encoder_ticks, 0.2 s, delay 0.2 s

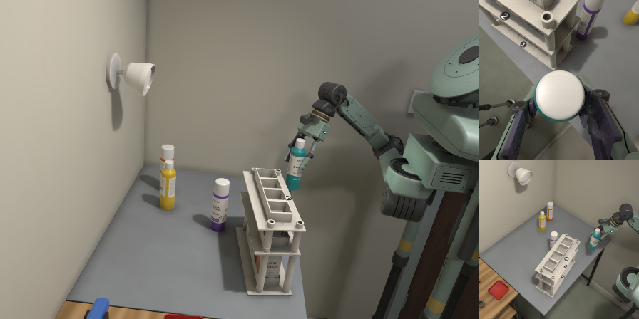R joints 103 87 -49 124 -58 96 -16, 527 -170 225, 35 35 -87, 71 -70 1, 47. Torso joints 599. Base. Camera 730 1084 800, -1 -90 -43, -99 -4 11
3224,3041,1486,3459,1388,3139,1871,47,599,0,0,2048

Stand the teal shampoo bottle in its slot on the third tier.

3144,3169,1580,3430,1499,3115,1982,46,599,0,0,2048
